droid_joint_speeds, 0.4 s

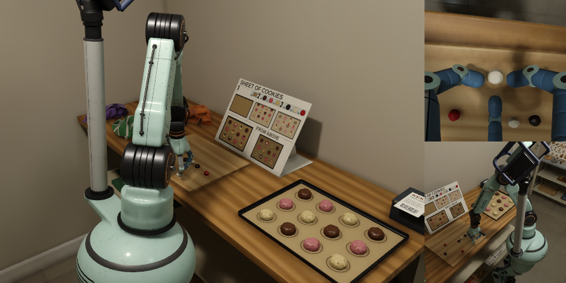R joints -45 24 129 -12 24 -9, 246 270 32, -1 0 -100, 41 91 -1, 30, tips 0 -23 133, 20 12 133, -20 12 133. Torso joints 289. Base. Camera -448 -835 797, 55 71 -44, 78 -62 -2

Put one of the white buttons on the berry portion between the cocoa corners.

[0.01, 0.10, 0.00, -0.05, -0.10, 0.05, 0.86, 0.000, 0.010, 0.000, -0.013, -0.008, 0.000, 0.012, -0.007, 0.000, 0.000, 0.000, 0.000, 0.000]
